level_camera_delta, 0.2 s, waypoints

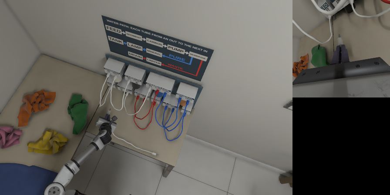R -255 1421 499, -7 64 77, 88 40 -25, 4. Base. Camera 1535, -1 91 40, 100 1 0

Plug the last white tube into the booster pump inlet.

R531516583500503500496 B500500500
